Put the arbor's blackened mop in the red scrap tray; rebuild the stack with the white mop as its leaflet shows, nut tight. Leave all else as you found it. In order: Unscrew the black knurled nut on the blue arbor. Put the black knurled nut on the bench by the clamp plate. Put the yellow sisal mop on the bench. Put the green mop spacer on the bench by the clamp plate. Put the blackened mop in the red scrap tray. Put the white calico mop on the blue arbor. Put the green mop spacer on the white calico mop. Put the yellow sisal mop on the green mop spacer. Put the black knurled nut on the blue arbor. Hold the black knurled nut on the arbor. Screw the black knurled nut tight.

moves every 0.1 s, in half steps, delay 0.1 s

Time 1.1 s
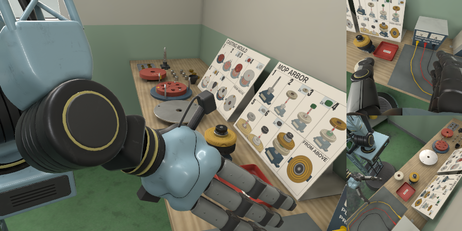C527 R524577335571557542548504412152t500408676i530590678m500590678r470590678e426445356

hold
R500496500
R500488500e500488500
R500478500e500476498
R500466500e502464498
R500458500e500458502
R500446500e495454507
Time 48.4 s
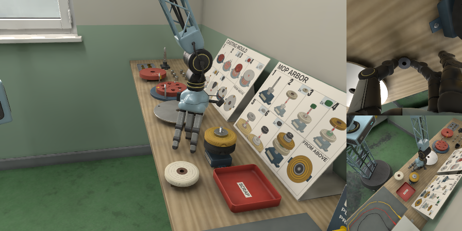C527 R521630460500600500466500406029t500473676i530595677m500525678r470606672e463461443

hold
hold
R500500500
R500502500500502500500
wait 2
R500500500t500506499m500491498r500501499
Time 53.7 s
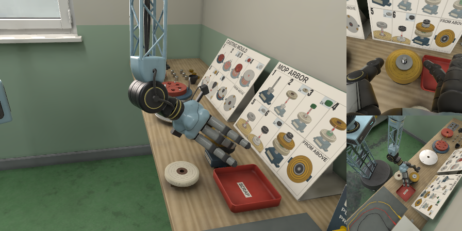C527 R537609425576557531538500407100t500436676i530622660m500559678r470625657e476455423

Rt500510500m500499500
Rt500499500m500496500
Rt500505500i500500499m500484499r500497503
Rt500512500i500496503m500471497r500493506
R500496500t500516500i500493505m500470497r500491508
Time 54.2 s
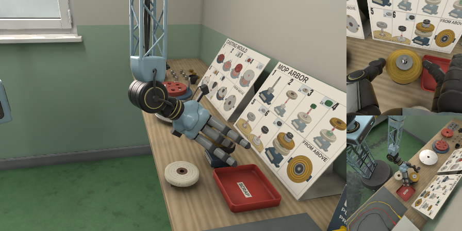C527 R537609425576557531538500407093t500439676i530619662m500556678r470624658e476455423

R500480500t500520499i500494505m500469496r500492506
R499460502t500521499i500496503r500492506
R499442502r500492506
R497434501500502500500t500520499i500498501r500492505e457436485
R488436504500510500500r500493505e445438500
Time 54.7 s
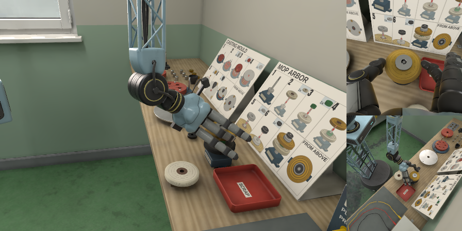C527 R537600425576557531538500407092t500439676i530610669m500554678r470611668e470445420

R471448509500520500500e438450518
R458470517500528500500i500496502r500496502e435470545
R448490520500536500500i500495503r500501499
R446502521500538500500i500494503r500502499
R444502520500540500500i500495503r500498501
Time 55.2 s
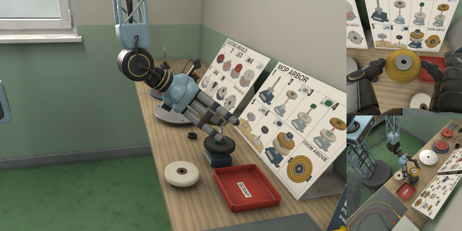C527 R530591427580558517520500402092t500439676i530605671m500554678r470604672e457438427

R445502517498540499500i500496502r500497502
R446502519498540499500i500496502r500499501
R446504521498540499500r500499500
R446504521500540500500r500501499
R445502519500540500500i500498501
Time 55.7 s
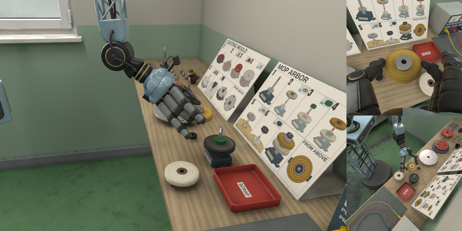C527 R515592432581557486483501402092t500439676i530599675m500554678r470604673e438438444

R446504519498540499500i500498501r500498501
R446518519497540501500
R451538519499536502500
R466568513499526502500i500499500r500497501
R481596506498516499500
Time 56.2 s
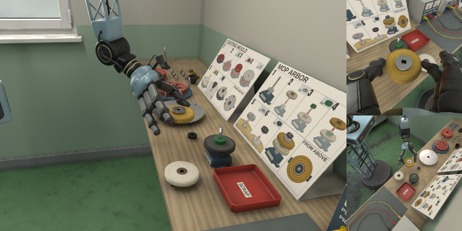C527 R503595435573558463454501411092t500439676i530597676m500554678r470602673e431442452

R493610502i500499500r500497501e522606563
R497610501i500499500r500496502e519604555
R498596499e517592542
R498582499r500496502e515578531
R500558500e510554520
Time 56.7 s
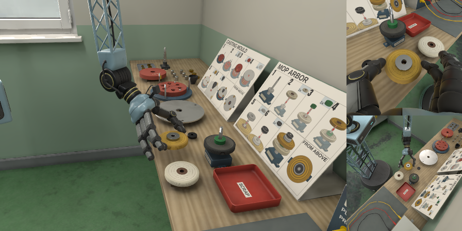C527 R500623436570557457448500415092t500439676i530595676m500554678r470596676e437471467

R500536500e507530511
R498516499e502512505
Re499502502
hold
hold
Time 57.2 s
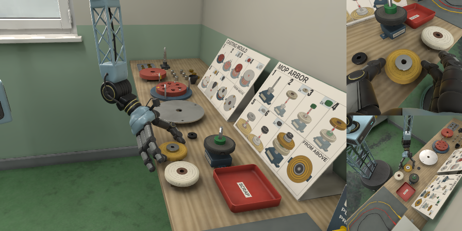C527 R500630436570557457448500414092t500439676i530595676m500554678r470595677e437476469

Rt500510500m500485499
R500498500t500501500m500500501
Rt500499500m500501500
R501496498
Rt500499500m500500499
R500492500t500499500
R500478500t500494501i500502499m500504500r500502499
R500456500t500486501i500515492m500513500r500516491
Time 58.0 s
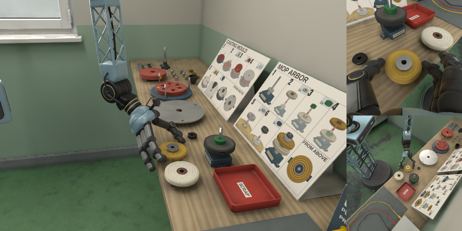C527 R500629436570557457448500414097t500437676i530595676m500557678r470595677e437473468

R501428498t500486500i500517491m500515500r500517491
R501404498t500494499i500526482m500496500r500526482
R503390499t500503499m500488500
R507390498500496500500t500508499m500488500
R520406492500486500500t500507500i500505496m500492500r500505496
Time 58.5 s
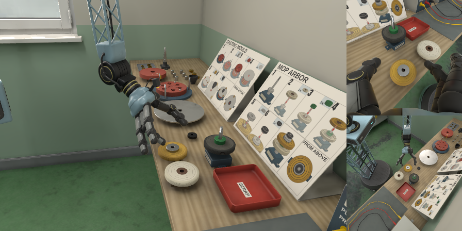C527 R501607436570557458449500414108t500427676i530622659m500559678r470622659e433450457

R535428485500474500500t500508500m500492500
R547460483500468500500t500509500m500489500
R551486482500464500500t500511500m500488500
R551500482498462499500t500511500m500488500
R551502482501462498500t500510500m500488500
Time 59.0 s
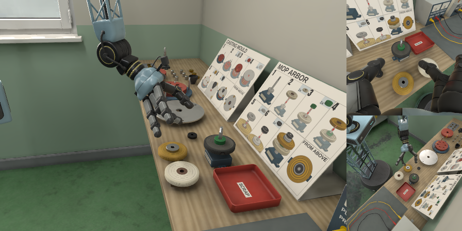C527 R511594433578558477472500404082t500440676i530625657m500545678r470625657e435441448

R551502482503462499500t500509500m500495500
R552502480502462501500t500509500m500495500
R554502481500460500500t500510500m500497500
R554502481500458500500t500511500
R555502481503458499500t500512500e573504437
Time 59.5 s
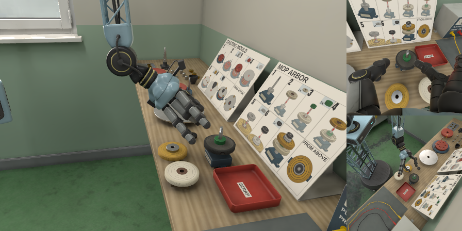C527 R524594429582558504505499400060t500453676i530625657m500536678r470625657e452441437

R556502480504460499500t500502499i500499501m500495499r500499500e573506432
R549518481502462501500t500501500i500500501m500499500r500499500
R544542484502466501500t500502500m500501500r500500499
R529566491502478501500t500504500m500497500r500501499
R514576496502490501500t500510498i500496503m500487497r500498502
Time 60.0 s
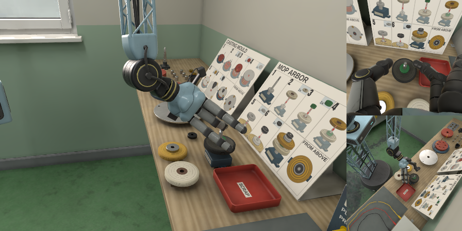C527 R537600425576558529536500407051t500459676i530624657m500534678r470624657e470449425

R501566503t500501500i500501499m500501500r500501500
R500546500t500502500i500504496m500504501e524550517
R499526497t500499501i500505496m500508502
Ri500505496
Rm500502500
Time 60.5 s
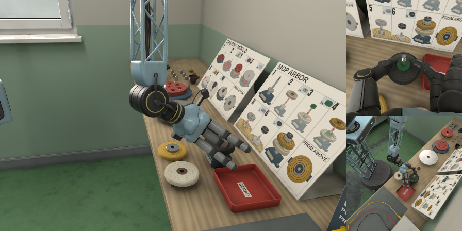C527 R538612425576558531538500408046t500464676i530622660m500533678r470625657e476459428

Ri500501499
Rt500501500m500499500
Rt500504500m500495500
Rt500508500m500491500
Rt500510500m500489500
Rt500504500m500499500
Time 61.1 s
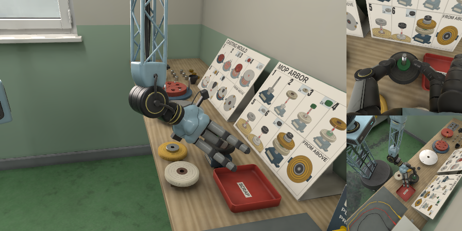C527 R537612425576558531538501407037t500468676i530623658m500528678r470625657e476459428

Rt500504499i500500499m500494498r500499501
Rt500506498i500497503m500490497r500495504
Rt500508497i500493506m500487496r500491508
Ri500492506m500489497
R500486500t500508498i500491506r500492506
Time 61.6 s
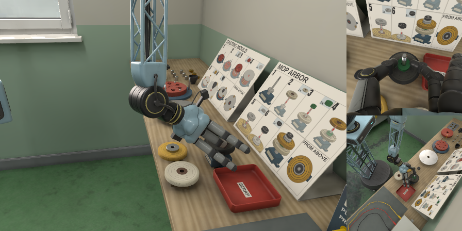C527 R537612425576558531538501407029t500472676i530618663m500524678r470619662e476459428

R500468500i500493505m500489497r500492506
R500446500i500492505r500492506
R500434500i500492505r500492505
R495428502r500496503e455430482
R491428507500504500500i500494503
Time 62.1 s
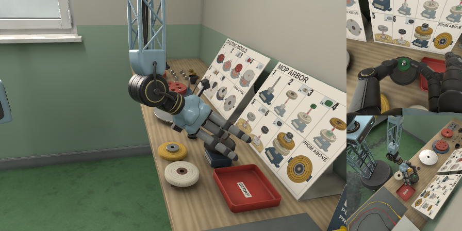C527 R538601425576557531538501407029t500472676i530605672m500524678r470607671e469446423

R468446525500512500500r500498501
R444470544500522500500i500496502r500500499
R424492558498526499500i500496502
R418500564498530499500e407498588
R419504560498530499500e403502589
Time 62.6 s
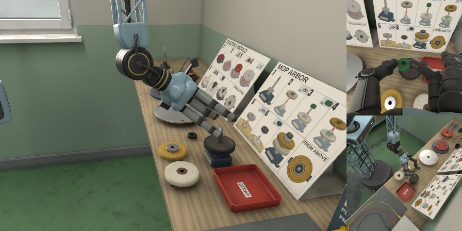C527 R528591433579558522526501404029t500472676i530599674m500524678r470602674e455438430

R421504561500530500500i500497501e402502580
R422504559500530500500
R422504559498530499500
R422504559498530499500
R423510562498530499500
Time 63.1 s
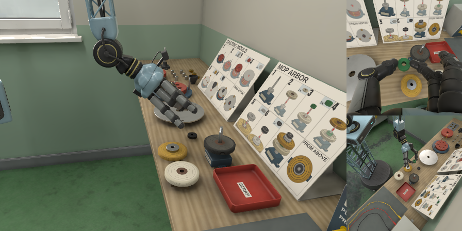C527 R506592448582557499498501400029t500472676i530595676m500524678r470602674e427438450

R421524561500530500500
R430550554499526502500
R453580536497518501500
R479604516
R494612504
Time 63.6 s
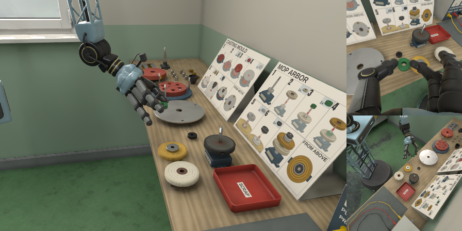C527 R490604460580557482478500403029t500472676i530595676m500524678r470602674e418453465

R498606499
R498592499502500501500e511590542
R499574497e504570531
R500550500e504548518
R500528500
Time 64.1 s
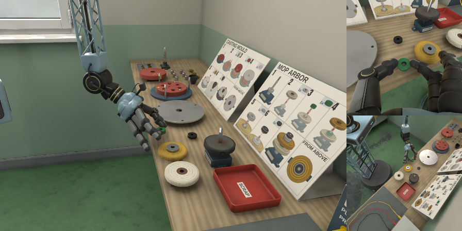C527 R489628460580557481477500403029t500472676i530595676m500524678r470602674e420474475

R500510500
hold
hold
Rt500504499m500494499r500504498
R500498500t500501500m500499500r500501500
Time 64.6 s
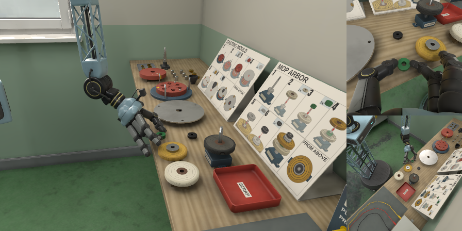C527 R489630461580558482477500403029t500472676i530595676m500524678r470602674e421475475

R500496500t500499500m500501500
hold
R501498498t500499500
R501494498t500499500m500501500
R500478500t500495500i500505497m500505500r500506497
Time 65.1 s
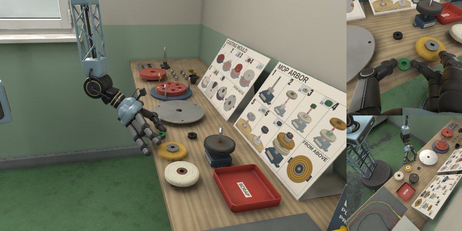C527 R489629460580558482477500403032t500470676i530595676m500526678r470600675e421474475

R500456500t500491500i500516491m500510500r500508495
R500428500i500517491r500513492
R501406498t500500499i500516490m500501500r500516488
R503392499t500499500i500514490m500501500r500511492
R511392493501502503500t500497500i500512491m500503500
